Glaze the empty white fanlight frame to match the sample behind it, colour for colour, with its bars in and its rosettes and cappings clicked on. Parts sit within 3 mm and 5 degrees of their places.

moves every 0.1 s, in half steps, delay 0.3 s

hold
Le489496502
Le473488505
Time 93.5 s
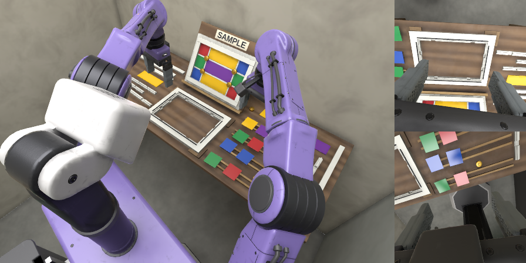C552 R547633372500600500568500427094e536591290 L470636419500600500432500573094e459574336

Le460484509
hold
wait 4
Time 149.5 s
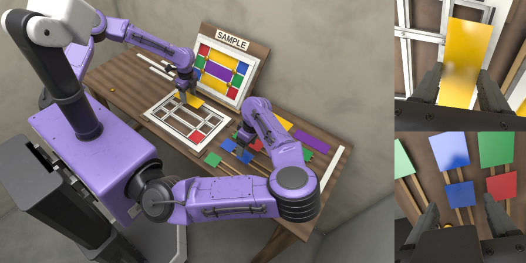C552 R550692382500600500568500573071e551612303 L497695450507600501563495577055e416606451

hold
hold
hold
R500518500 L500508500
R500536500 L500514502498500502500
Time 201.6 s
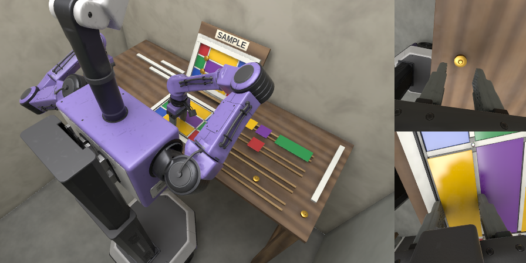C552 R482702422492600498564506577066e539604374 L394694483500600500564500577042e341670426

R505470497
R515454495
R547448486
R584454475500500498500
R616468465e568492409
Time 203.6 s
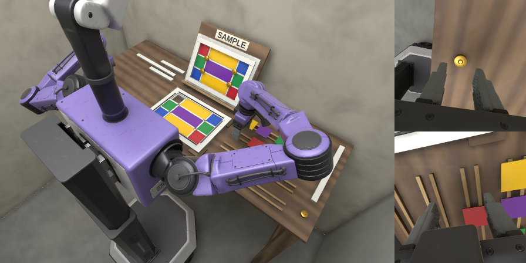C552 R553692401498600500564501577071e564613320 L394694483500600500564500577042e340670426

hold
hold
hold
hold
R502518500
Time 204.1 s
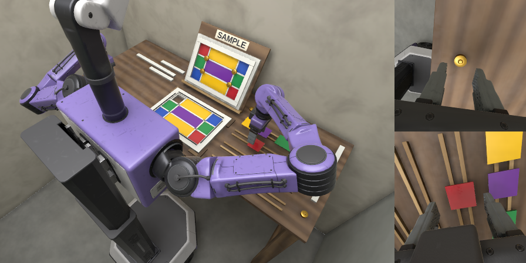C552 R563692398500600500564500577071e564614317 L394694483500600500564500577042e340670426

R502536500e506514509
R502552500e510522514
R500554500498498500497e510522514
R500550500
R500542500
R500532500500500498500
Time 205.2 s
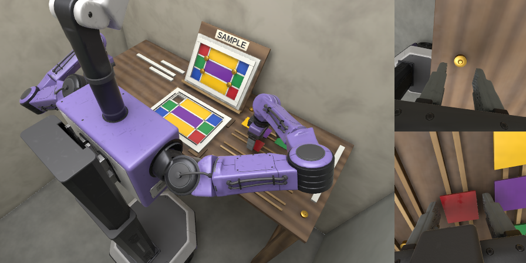C552 R563704398500600499563500577068e566618320 L394694483500600500564500577042e341670426

R498500498500500500490
R500500498500500500490
R500500500500500500490
R500500500
hold
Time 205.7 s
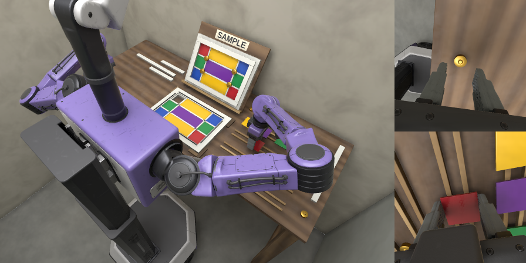C552 R563704397500600499563500577054e566618320 L394694483500600500564500577042e341670426

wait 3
R500484500
R497466504
R481444517502500500500
R457434533
R429440556502500500500e489462549
R407454574502500500500
R392472588504500503500
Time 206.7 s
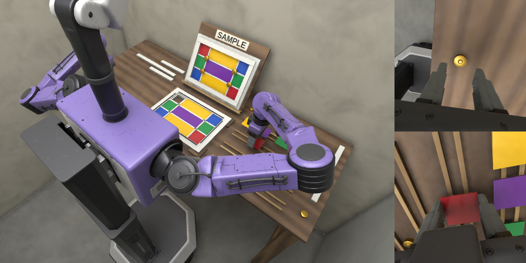C552 R560697400500600500563500577054e565616320 L394694482500600500564500577042e341670426

R385484595506500503500
R381492596e473474611
R379496595506500503500
R379500595506500503500
R378500597506500503500
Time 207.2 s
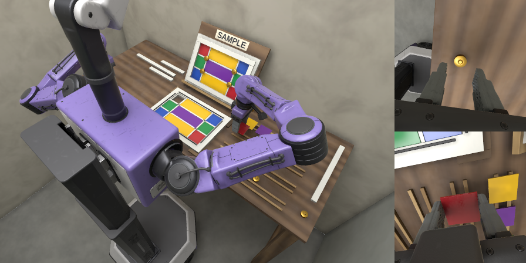C552 R543692414500600502563499577054e562608337 L394694483500600500564500577042e340670426

R378500597506500503500e447494612
R378500597506500503500e441500609
R378500597506500501500e436506606
R381500596508500501500e430510603
R378500597e423514600
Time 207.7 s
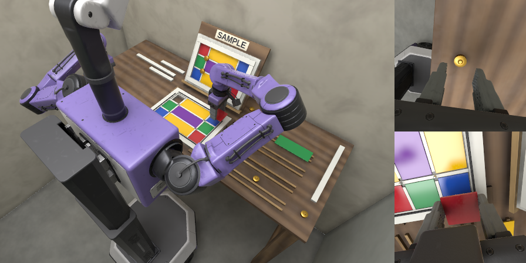C552 R521692432499600504564498577054e553606358 L394694483500600500564500577042e341670426

R378500597508500503500
R378502597
R381506596506500503500
R385514593506500501500e406538580
R394522586506500501500
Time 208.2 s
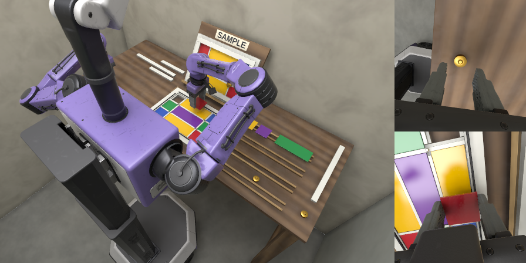C552 R499692449498600507564496577054e538608377 L394694483500600500564500577042e340670426

R414532569506500501500
R438538550
R464532530
hold
hold
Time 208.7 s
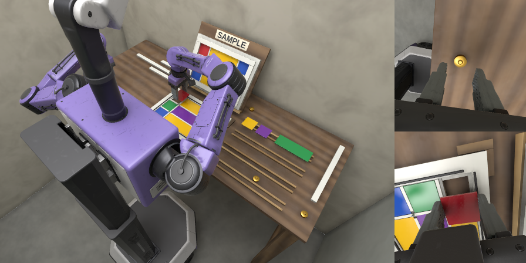C552 R480696464497600509564495577054e522616390 L394694483500600500564500577042e341670426

R500502502502500500500
hold
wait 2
R502506500498500502500 L500518498e501508492
R502512500 L500536498500500500497e503512486
R502516500 L500550498e502516480
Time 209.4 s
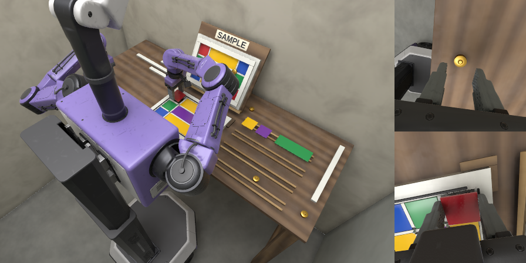C552 R478699466497599510564494577054e520617391 L394694483500600500564500577042e341670426

R502514500498500502500 L500554500e500512480
R501510494 L500550500e499510482
R502506490 L500542500e499508484
R502502488 L500532500e498504487
L500522500e498498491
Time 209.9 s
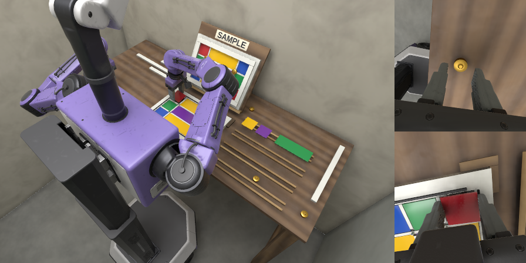C552 R478701466496600509564495577054e520619392 L394701482500600500563500577039e341672423

hold
R500500498500500500511 L500508500500500500462
hold
R500498500
R500494500 L502500500
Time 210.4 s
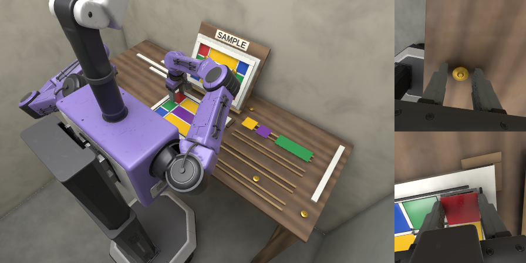C552 R479701465496600509564496577054e521619392 L394706483500600500564500577038e340672421

R500492500
hold
hold
hold
R500498500 L500500500
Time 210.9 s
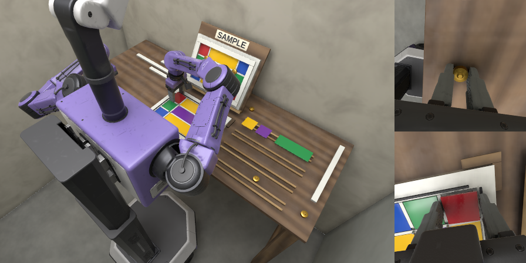C552 R479700465496600509564496577065e521618391 L394706483500600500563500577023e340671422

hold
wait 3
R505480495 L500482500
R516460489502498502497 L504464499
R546452470503494505500e558468462 L524440492502502500500
R581458450503488507500e593468440 L550426481
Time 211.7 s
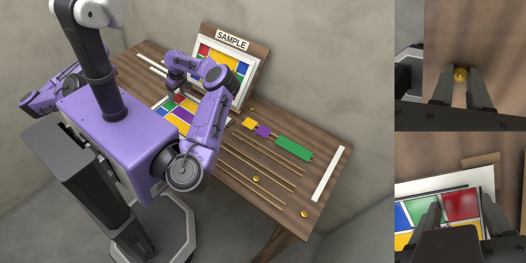C552 R479699465496600509564496577065e521618391 L394705483500600500563500577023e340671422

R610472431504486509500e616476422 L585430469502500498500
R627484420504484509500e625486407 L616444458503500496500
R632492415504482509495e625496395 L633464450503500496500
R632494413504482511492e618508388 L640480445505500495500
R632496413504482511500e610516380 L644490439
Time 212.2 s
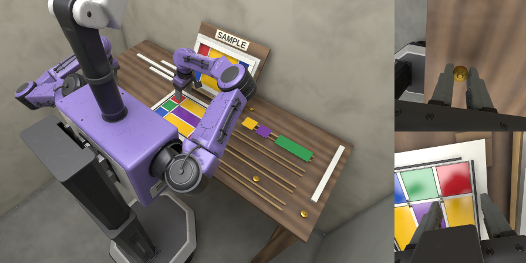C552 R492693456491599511559496581062e536612381 L404695480500600501564499577023e339662430

R634498411502482511497e598524376 L642496435505500495500
R636500411502482511500e587530374 L643498431505500495500
R638502414502482511497e574534375 L640500426505500495500
R640504416502480511500e563540378 L639500422503500492500
R641504420504480513497 L635500417503500492500
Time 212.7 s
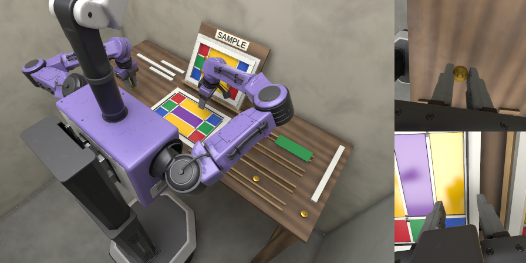C552 R516692441484598513550497587051e557615359 L430692469502600504564495577023e347648451

R644504427504478513500 L630500412503500492500
R648504436504478513496 L625502407503500492500
R650502457501476514500 L619508404e674404549
R650502481501476514496 L609518406503502494500e671426534
R634502525501476516500 L586530422e644458523
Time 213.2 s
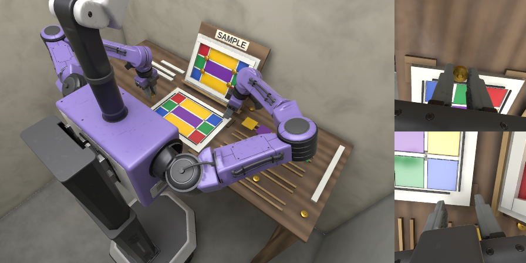C552 R542692427474596513538498592041e566622338 L454692454505600508563491577023e371624470

R615500568501476514500 L564538443
R587500604501478514500 L537534466
R565500622502482511497 L519522485499500496500
R544504614502486509500 L507510495
R529506595503490507500
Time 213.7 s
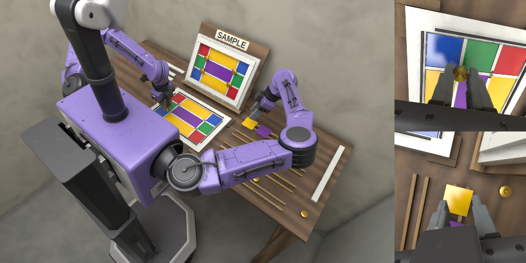C552 R567692431463592509524500597037e566628346 L470697440506599509564489576023e398614475

R515506562
hold
hold
hold
hold
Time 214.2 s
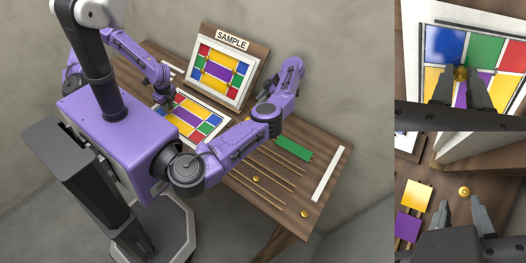C552 R573693448457590507517500599034e553637372 L471698440508599509563488576023e399615475

hold
R483514505500498498497 L500506502
R470528509 L501512504
R464544510 L501516504
R468552508 L502514502
R479552504 L502510502
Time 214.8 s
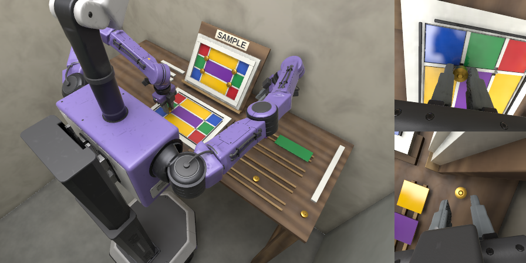C552 R572694448458591507516500599031e553637372 L471699440508599509563488576023e399615475

R487548502 L503506505
R496536501 L503504505497500506500
R498528500 L503502505490500508500
L502504502486500512500
R500510500500500500469 L500504500483498513500
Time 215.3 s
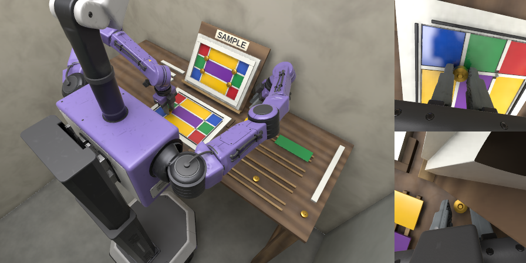C552 R568702449458591507516500599031e554640371 L471701441508599509563488576023e400616476

hold
R500502498
hold
hold
hold
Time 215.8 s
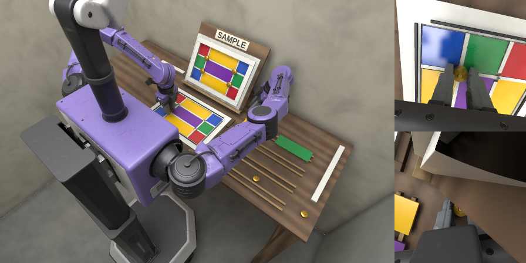C552 R567705449458591507516500599023e553641372 L471701441501600501563499577023e401616476

hold
R500484500e505498495 L500500500500500500515e500500500
R501464496500502500500 L500498500e500502500
R504436480500508500500 L500496500
R506420456498516500500 L498492498
R508428422498528502500 L498486498
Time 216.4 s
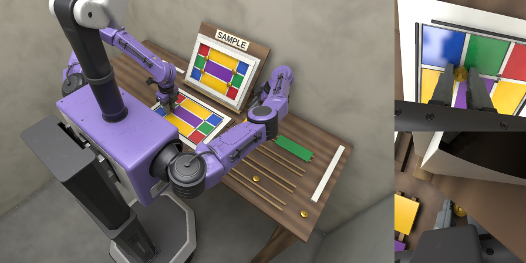C552 R568704449458591507516500599023e554640371 L471701441500600500563500577038e401616476

R505448395495540503500 L497482495
R488472390495548503500 L485482481
R463486402493550505500e541466355 L474488467
R432494426493552505500e526476381 L472502466
R410498449493552505500 L480514476
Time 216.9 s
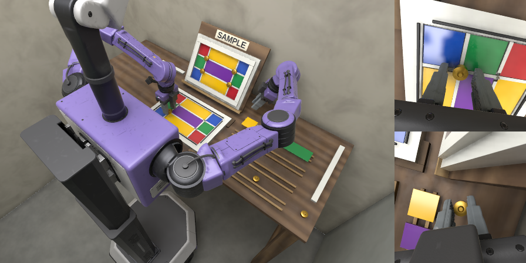C552 R569693439460591512530501595023e565630351 L471699441500600500563500577038e400616475

R392498470495552505500 L490524490
R381500484495552505500 L497528495
R371500494497552508500 L498528498
R363500503497552508500 L498522500
R356504510497552508500 L498504500e500508502
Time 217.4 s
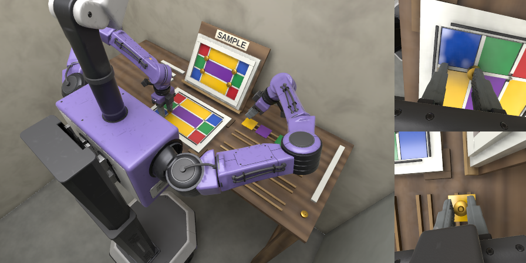C552 R556692427464591521560505580023e568625333 L468700436501600501563499577038e400615475

R355506514497552508500 L498482500e490500498
R357510512497550506500 L497462504
R366512512497548506500e474446554 L499446516
R385520505499540506500 L499446549
R412528504499532506500 L502460586
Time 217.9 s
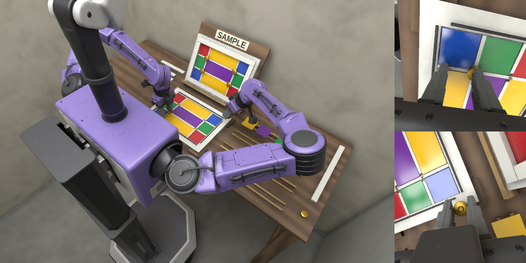C552 R528693428470590531584509553023e566617334 L468699436501600501563499578038e399615475

R447526502 L504478621
R473518503 L502490641e447532500
L501496649e457534502
L501498651e467530502
L500498653e481526503
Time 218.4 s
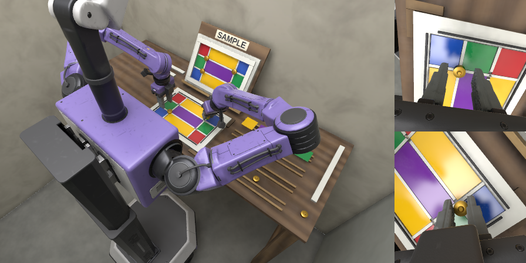C552 R512697429474590536593512536023e561610343 L468691448500600500563500577038e390615474

L500500653e491524504
R500500500 L502500655
L502500653
L502500653
L502500653
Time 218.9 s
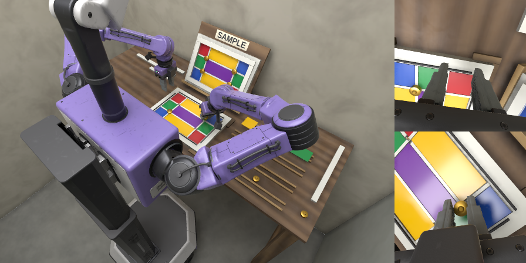C552 R512697429474590536593512535023e561610343 L468691476500600500563500577038e386621475

L502500653
L502500653e550516513
L503500647
L503500637
L503500616
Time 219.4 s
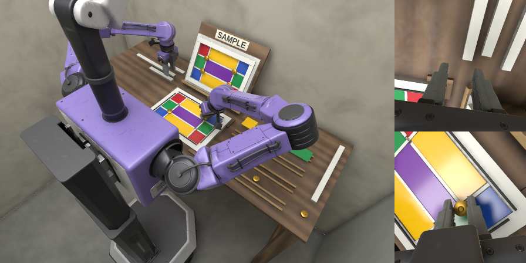C552 R512697429475590536593512535023e561610343 L468691504500600499563501577038e391622476

L503500594
L503500562
hold
hold
hold
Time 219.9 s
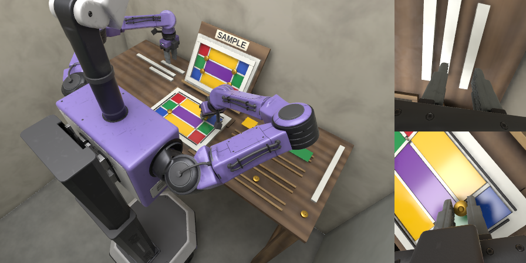C552 R512697429475590536593512535023e561610343 L469691527500600499563501577038e402625478

hold
hold
R500506500
R500510500500502498500
R500514500
R500514500
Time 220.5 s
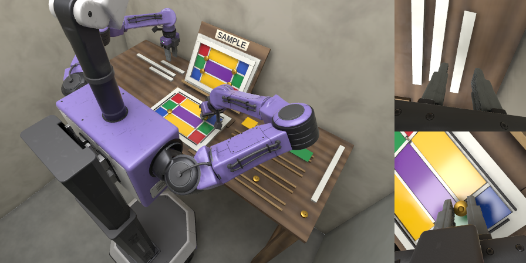C552 R512697429474590536593512535023e561610343 L469691530500600500563500577038e403625478

R498510498
R494506497
R492504497503500494500
R492502497504498489500
R496504497505498483500
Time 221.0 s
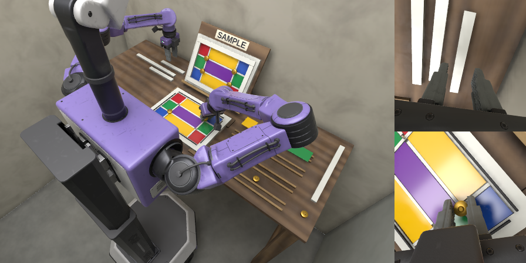C552 R512699429475590536593512534023e561610345 L469691530500600500563500577038e403625478

R500504498506500481500
R500504498505500485500
L500498500
hold
hold
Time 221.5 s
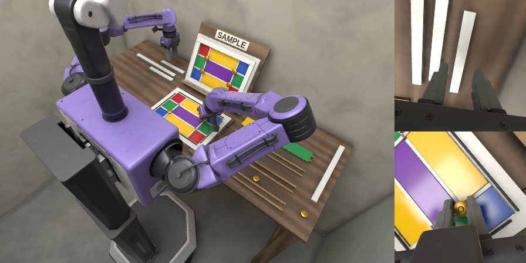C552 R511700429484590540594502535023e558605347 L469691530500600500563500577038e403625478

hold
hold
R500500498500500500515
R500498498
R500496500
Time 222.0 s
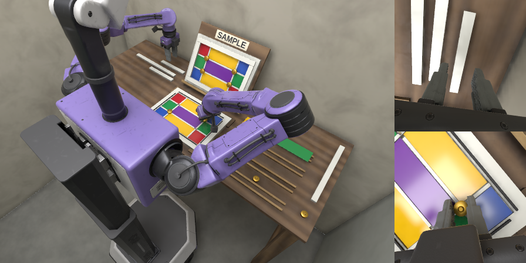C552 R511700429485590540594500535023e557604348 L469691530500600500563500577038e403625478

R500492500
R500484502
R500478500498500500500
R494482497489500496500
R491488494475500491500
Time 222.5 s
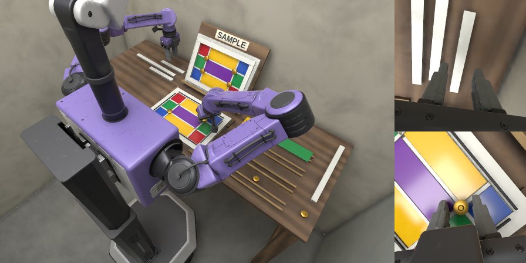C552 R511699429485590540594500535038e557604347 L469691530500600500563500577038e403625478

R485498491466500488500
R481502490460500484500
R480502488458500484500e457488565
R480502488458500484500
R482502487460500486500
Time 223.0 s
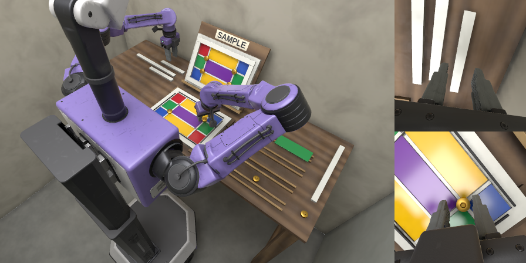C552 R510697428490596528594500534038e553600352 L469691530500600500563500577038e403625478

R484504489464500487500
R487510492473498491500
R491518496
R496526497
R500528498
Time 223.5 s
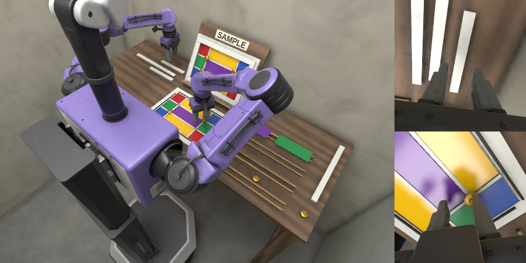C552 R506698426499600502594500535038e545599363 L469691530500600500563500577038e403625478

R500526498
R500522498
R500502498
R502482498497502504500
R508464491497504504500e511490474 L502502502
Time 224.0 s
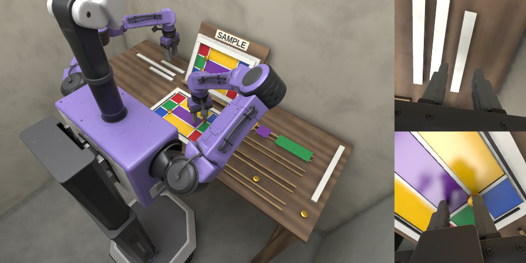C552 R506700426501600501594498535038e543599366 L469691529500600501563499577038e403625478

R516448479499510504500
R536452450500522502500
R559466422500534500500
R580484397500544500500e535470387
R591492385500550500500e539478369
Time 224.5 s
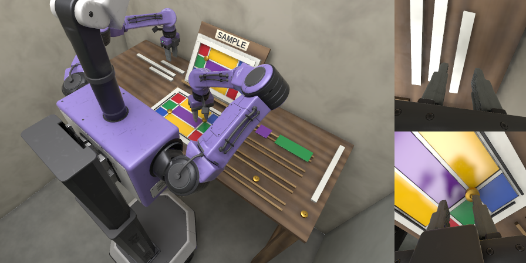C552 R509693422500600500596500529038e545597361 L469691530500600500563500577038e403626478

R596498377498554500500e540488359
R597498374498554500500
R595500373498556500500
R595500373498556500503
R595500373498556500500e506522336
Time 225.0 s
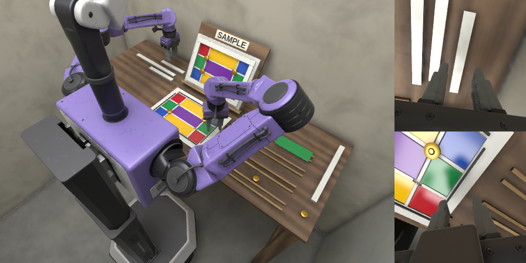C552 R524692403500600501600500502038e552593338 L469691530500600500563500577038e403626478

R592500377498554500500
R574502396498544500500
R556502419498534500500
R540502438498526500500e495538420
R533502451498520500500e519606408
